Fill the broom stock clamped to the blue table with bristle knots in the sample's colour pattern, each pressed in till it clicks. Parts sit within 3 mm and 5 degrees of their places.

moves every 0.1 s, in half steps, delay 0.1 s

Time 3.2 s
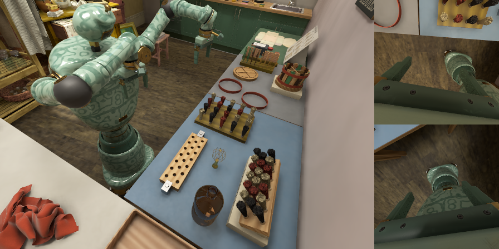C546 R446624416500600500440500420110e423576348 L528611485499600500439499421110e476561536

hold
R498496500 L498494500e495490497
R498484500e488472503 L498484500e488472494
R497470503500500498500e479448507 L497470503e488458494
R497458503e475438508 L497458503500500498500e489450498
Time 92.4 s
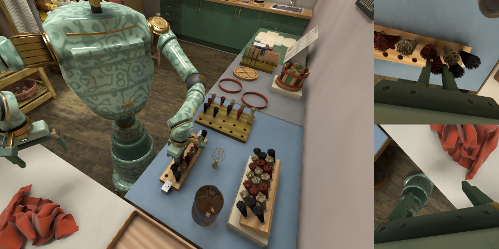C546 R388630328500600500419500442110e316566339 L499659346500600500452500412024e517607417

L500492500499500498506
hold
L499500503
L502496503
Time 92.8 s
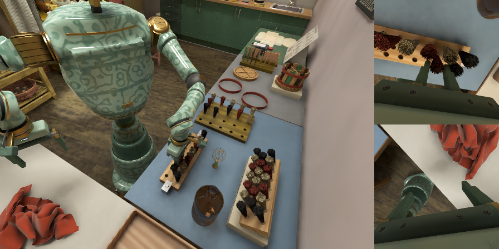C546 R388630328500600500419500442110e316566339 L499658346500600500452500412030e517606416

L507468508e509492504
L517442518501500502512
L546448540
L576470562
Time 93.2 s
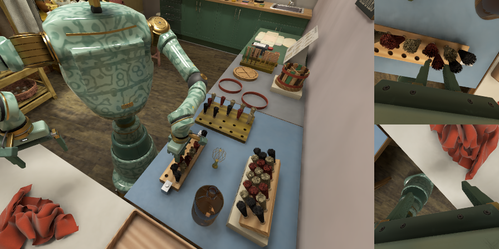C546 R388630328500600500419500442110e316566339 L500652347500600500452500413036e519605417

L591494572
L590502572
L588504572e539504575
L588502572e532504576
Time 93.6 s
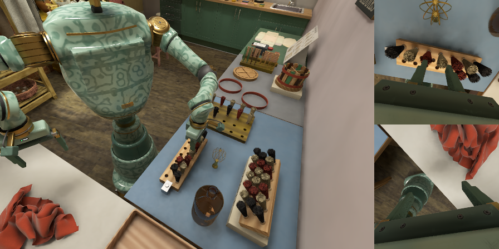C546 R388630328500600500419500441110e316566339 L518649361500600499452499412042e531603432

L590502571e529500573
L590504571e525496571
L590504571e520494570
L590502571e515492565
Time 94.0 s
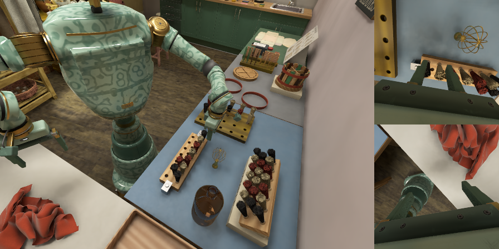C546 R388630328500600500419500442110e316567339 L538650376500600500452499413042e537603448

L590502571
L590504571
L590502571
L590502571
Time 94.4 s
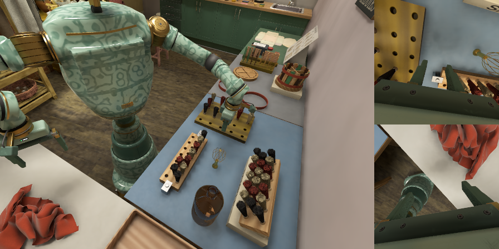C546 R388630328500600500419500442110e316566339 L557650391499600500452500412042e540601461

L591502570
L591502570
L589502569
L589502569
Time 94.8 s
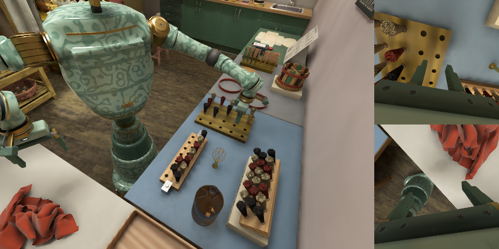C546 R388630328500600500419500442110e316566339 L577651406499600500452500412042e541598469

L580502562
L571500554
L551500540
L533498525
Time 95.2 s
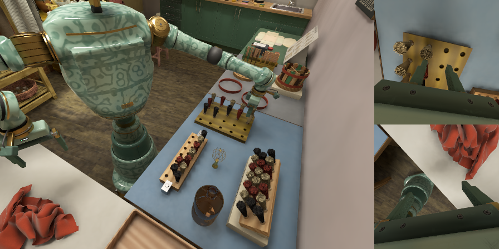C546 R388630328500600500419500442110e316566339 L594652419499600500452499413042e542595470

L516500512501500497500
hold
hold
hold
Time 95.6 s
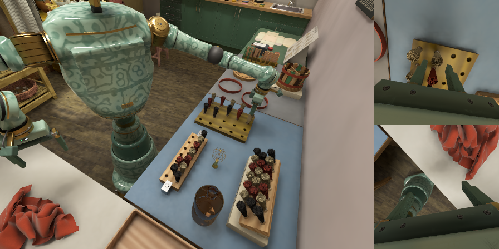C546 R388630328500600500419500442110e316566339 L598652423500600500452500412042e542595469

L497518499
L494536501
L496538500
L498528501
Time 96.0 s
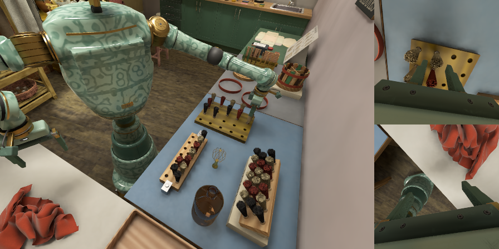C546 R388630328500600500419500442110e316566339 L598656423500600500452500412042e542596469

L500516500
hold
hold
L498498501499500498460
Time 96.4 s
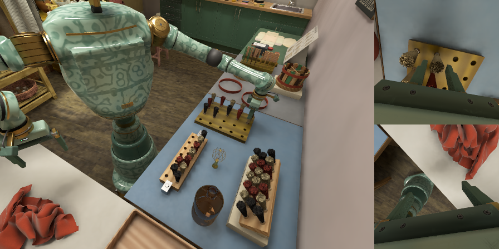C546 R388630328500600500419500442110e316566339 L598660423500600500452500412042e541598468

L498498501500500500460
L500498500500500500464
hold
hold
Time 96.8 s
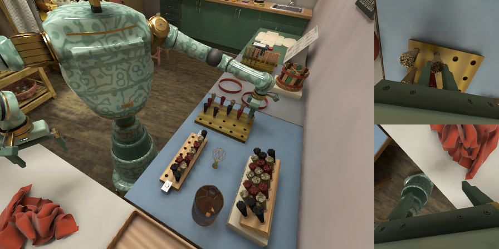C546 R388630328500600500419500442110e316566339 L597660423500600500452500412024e541598468

L498500501
hold
hold
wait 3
L500472500
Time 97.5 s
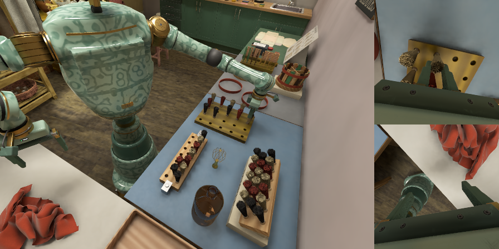C546 R388630328500600500419500442110e316566339 L597660423500600500452500412024e541598468

L498442501
L493414500
L482402492
L462408478
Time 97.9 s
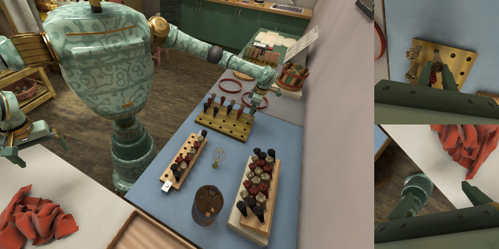C546 R388630328500600500419500442110e316566339 L597650422501600500452500412024e543594471

L441426462499500503500
L424456449
L413480442
L408496438501500502500
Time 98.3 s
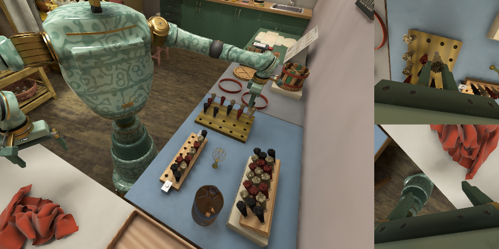C546 R388630328500600500419500442110e316566339 L586634415501600500452500412024e544589474

L407500436
L406502434e498514469
L407502436
L407502436
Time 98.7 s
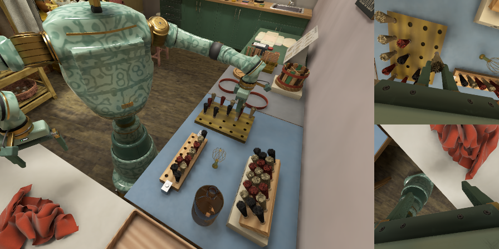C546 R388630328500600500419500442110e317566339 L567633402501600500452500412024e544590470

L408500438
L408500438
L408500438
L410500437e488508435
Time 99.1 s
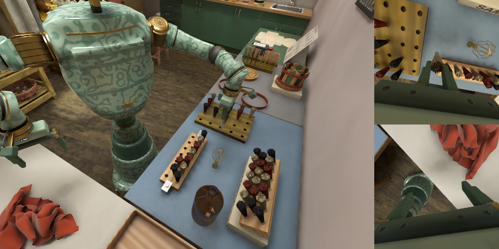C546 R388630328500600500419500442110e317566339 L548633388501600500452500412024e543592460

L410500437e485508430
L411500438e481506428
L411500438e477502425
L411498438e472500424
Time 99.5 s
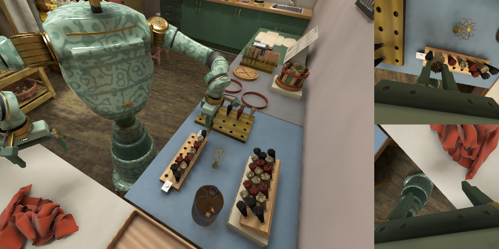C546 R388630328500600500419500442110e317566339 L528633375501600500452500412024e540593445

L411502438e466502425
L419522440e460516431
L434544446e455532443
L459562461e459546466
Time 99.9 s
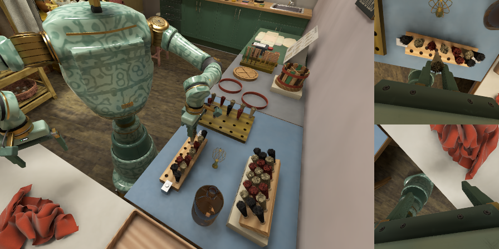C546 R388630328500600500419500442110e317566339 L509635361500600500452500412024e533594429

L484568477
L498558489
L504540495
L503520498
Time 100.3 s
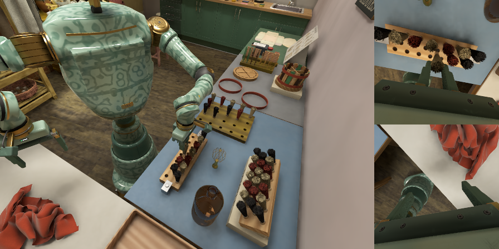C546 R388630328500600500419500442110e316566339 L503648355500600500452500412024e526603424

hold
L501500502
hold
hold
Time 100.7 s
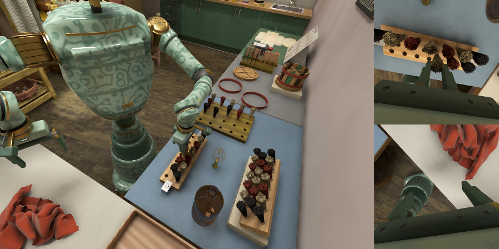C546 R388630328500600500419500442110e316566339 L504651355500600500452500412024e525604424

hold
L498508501
L497514499
L497518499
L500518500
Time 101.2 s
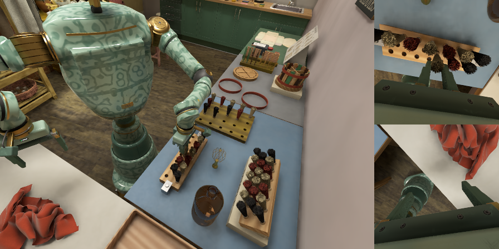C546 R388630328500600500419500442110e316566339 L504652355500600500452500412024e525605424

L501526502
L501532502
L500530500
L500524500
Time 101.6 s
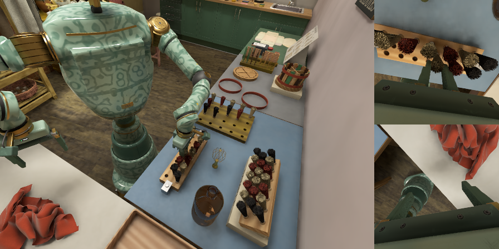C546 R388630328500600500419500442110e316566339 L504658355500600500452500412024e523608425

L502526499
L502524499
L500512500
L500498500
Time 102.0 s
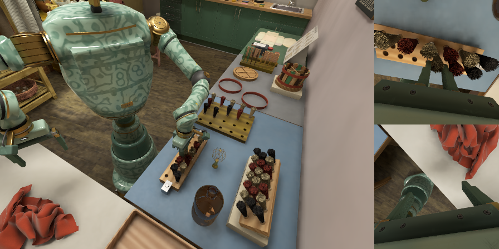C546 R387630329500600499419500441110e317566339 L504658355500600499452499412024e523608425

L500496500
hold
hold
hold
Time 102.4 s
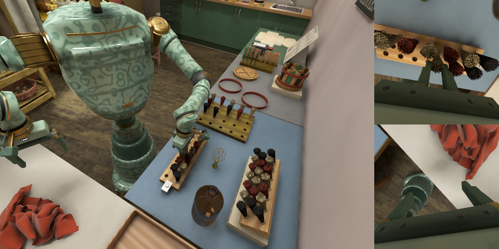C546 R388630328500600500419500442110e316567339 L504658355500600499452499412024e524608425

L500496500501500502510
L500496500501500502506
L500496500
L500498500502500499500
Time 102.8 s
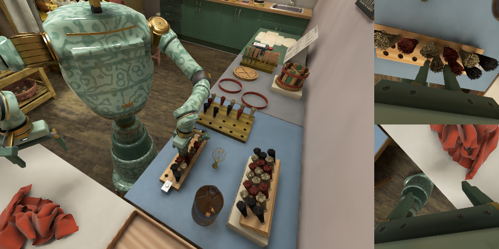C546 R388630328500600500419500442110e316566339 L504657355500600499452499412030e524608425

L501494502
L502470511
L508446526500500500512e526478517
L521454557e539482547
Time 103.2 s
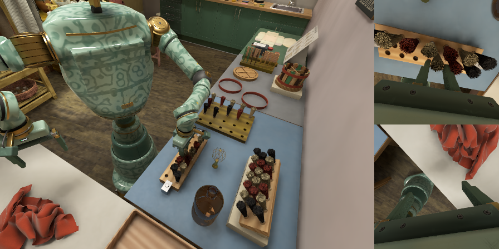C546 R388630328500600500419500442110e316566339 L504655356500600500452500412030e525606425

L535476588e550490578
L541494603e549496596
L542502605e541496603
L540504604e533494605
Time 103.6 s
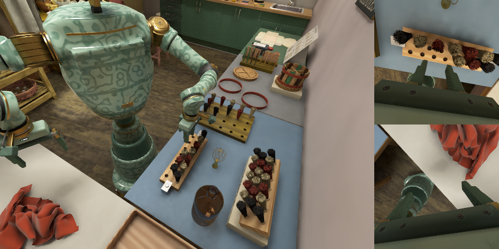C546 R388630328500600500419500441110e316566339 L511648371500600499452499412042e534604440

L540504604e525490608
L541504606e520484611
L542504605e514476612
L542506605e507468612
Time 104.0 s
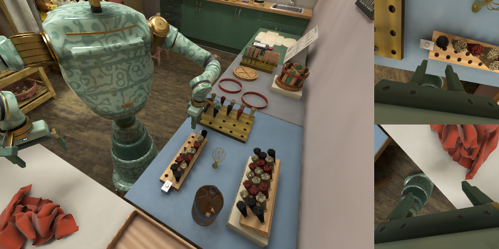C546 R388630328500600500419500442110e316566339 L519649393500600499452499412042e540602463

L541504603e501458613
L541504603e494448610
L541504603501500502500
L541502603
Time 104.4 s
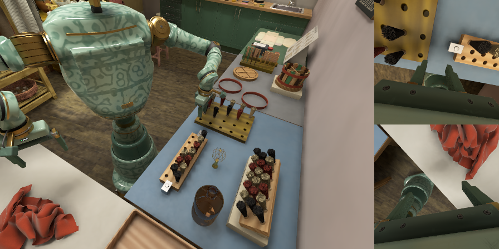C546 R388630328500600500419500442110e316566339 L529650415500600499452499412042e540593487

L540502601
L540502601
L540502601
L542502600
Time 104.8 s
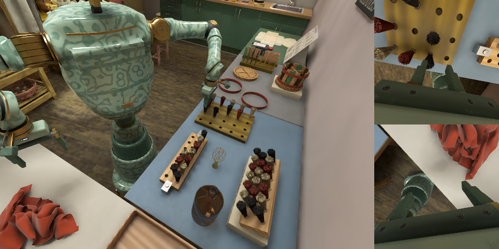C546 R388630328500600500419500442110e316566339 L538651437500600500452500412042e536571506

L543502598
L538502589
L530502575500498500500
L521502557
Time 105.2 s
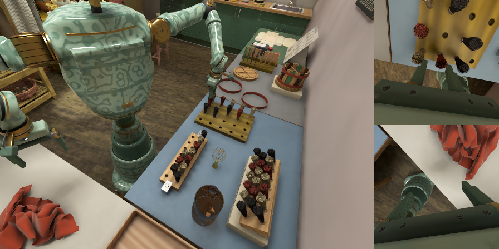C546 R388630328500600500419500442110e316566339 L547652457500600500451500413042e529552513

L515500538
L508500518
hold
hold
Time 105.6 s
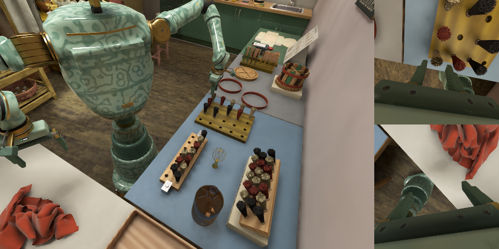C546 R388630328500600500419500442110e316566339 L550652466500600500452500412042e526547514

hold
L498518501
L498536501
L500540500
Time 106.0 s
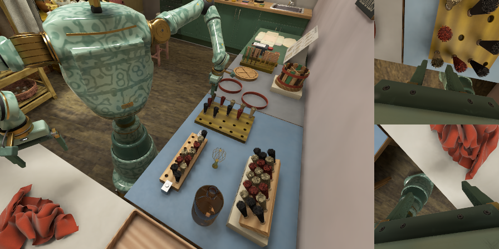C546 R388630328500600500419500441110e316566339 L550655466500600500452500412042e526548514

L500530500
L498516501
hold
hold
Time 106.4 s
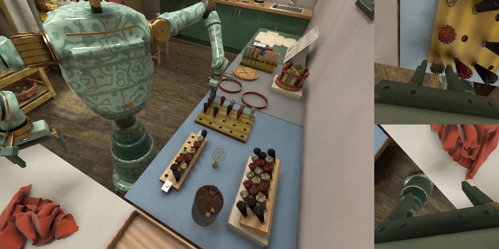C546 R388630328500600500419500442110e316566339 L550660466500600500452500412042e529553513

L500498500500500500460
L500498500500500500460
L500500500500500500473
L500500500
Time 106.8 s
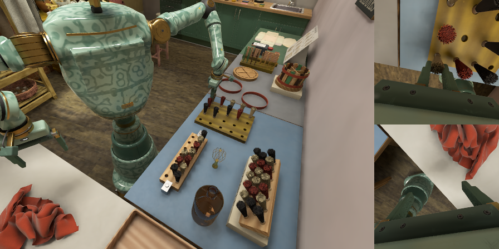C546 R388630328500600500419500442110e316566339 L550660466500600500452500412024e529552513

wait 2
L500470500
L499438498
L496412493e469448514
L489400481e466450513
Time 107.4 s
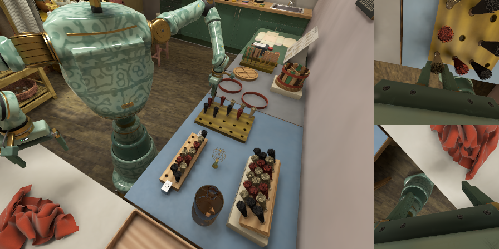C546 R388630328500600500419500442110e316566339 L550654466500600500452500412024e526548514

L479408456
L470428432
L462458411
L458484400501502502500e554560469
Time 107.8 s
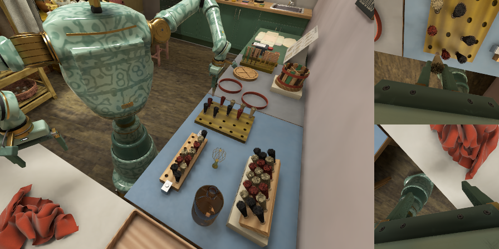C546 R388630328500600500419500442110e316566339 L546635457500600500452500412024e522540514

L460498403
L463502413500502500500
L466502422
L471500429e527696454
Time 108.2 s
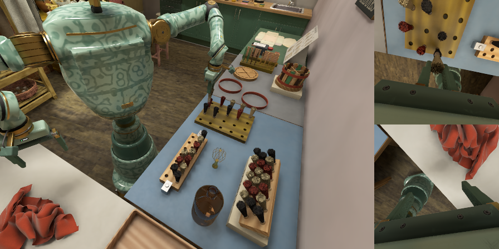C546 R388630328500600500419500442110e316566339 L538633437500600501451501413024e534558507

L477500432497498499500e515650431
L475498424e518596411
L465500412e519566394
L458498400
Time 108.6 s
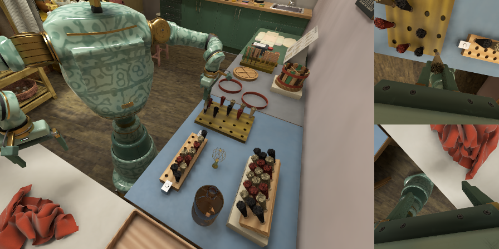C546 R388630328500600499419500441110e317566339 L532633422499600500452499412024e539590494

L458498395499500498500
L458498395
L456498396
L456498396
